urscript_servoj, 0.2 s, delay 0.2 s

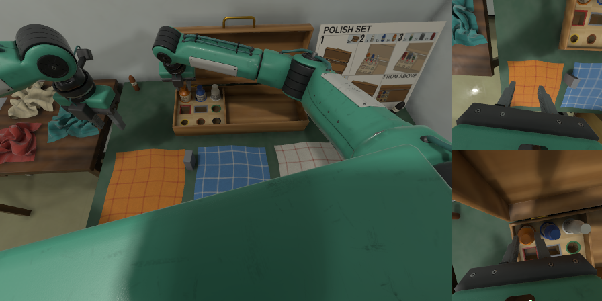R joints 69 12 -76 78 53 -90 74, 688 -6 877, 26 -5 -96, -22 -98 0, 33. L joints 92 50 -93 120 90 -88 50, 492 204 980, 0 1 -100, -34 -94 -1, 48. Torso joints 637. Base. Head -15 62. Camera 118 -15 1408, 45 -12 -89, -26 -97 0
servoj([1.2060, 0.2101, -1.3271, 1.3546, 0.9271, -1.5682, 1.2971]) # right
rq_move(179) # right
servoj([1.6068, 0.8702, -1.6296, 2.0958, 1.5681, -1.5378, 0.8773]) # left
rq_move(143) # left
set_torso([0.637])
set_base([0.000, 0.000, 0.0000])
set_head([-0.2629, 1.0827])

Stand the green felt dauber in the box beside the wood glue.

servoj([1.2301, 0.2116, -1.3071, 1.3710, 0.9444, -1.6041, 1.2964]) # right
set_base([0.000, 0.000, 0.0001])
